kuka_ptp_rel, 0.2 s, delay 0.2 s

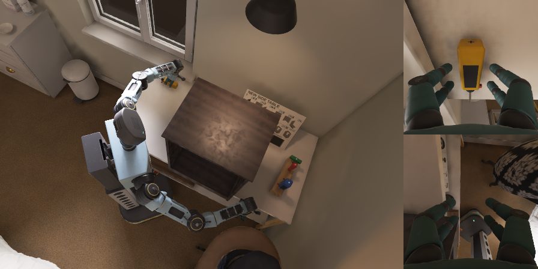R joints 54 46 -48 56 62 -88 132, 554 -436 831, 0 0 -100, -65 -76 0, 50, tips 18 -33 131, 19 33 131, -19 33 132, -19 -33 131. L joints 46 59 -51 49 61 -84 31, 431 609 789, -19 18 -97, -70 -71 1, 64, tips 19 40 131, 19 -40 131, -19 -40 131, -19 40 131. Torso joints 692. Base. Camera 133 -518 2448, 21 35 -91, 94 -34 8

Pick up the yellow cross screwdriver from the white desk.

R: PTP_REL {A1 0.03, A2 -0.04, A3 -0.01, A4 -0.08, A5 -0.01, A6 0.01, A7 -0.03}
R: GRIP(50.2)
L: PTP_REL {A1 0.18, A2 -1.35, A3 -0.12, A4 -2.25, A5 -0.45, A6 1.02, A7 -0.73}
L: GRIP(63.7)
